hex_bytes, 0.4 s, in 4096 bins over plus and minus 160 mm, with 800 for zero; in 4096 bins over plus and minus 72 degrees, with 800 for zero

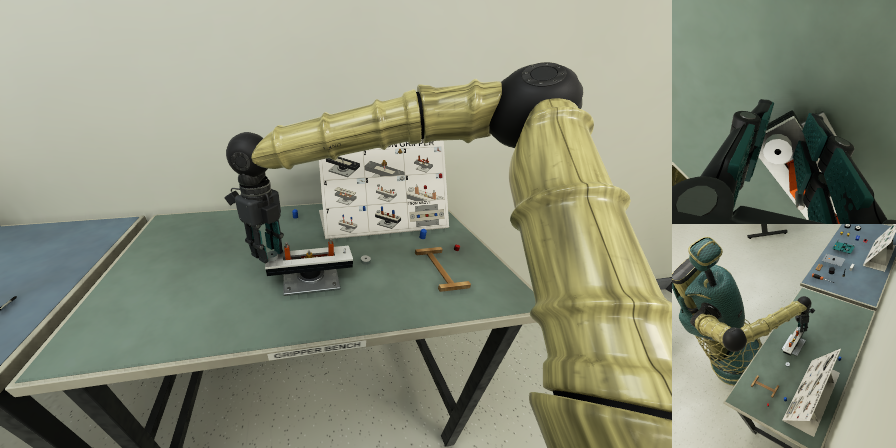R -170 394 521, 1 100 -1, 63 0 78, 33. Head -14 32. Camera 487, 0 53 85, 100 0 0

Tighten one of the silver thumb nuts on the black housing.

7B674F8067FC7FF2CFB4C800800
